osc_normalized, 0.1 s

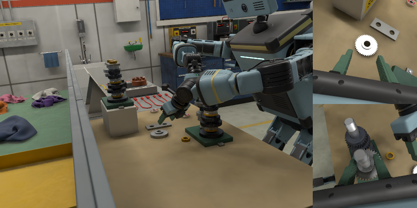R 437 23 169, 12 70 -71, 99 -16 0, 39. L 609 16 98, 22 -67 -71, -95 -32 1, 56. Base. Camera 969 1089 475, -28 -92 -26, -95 31 -8

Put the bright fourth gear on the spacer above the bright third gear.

[0.001, 0.002, -0.007, 0.000, 0.000, 0.000, 0.51, 0.024, -0.117, -0.027, 0.007, 0.000, -0.078, -0.01, 0.000, 0.000, 0.000]
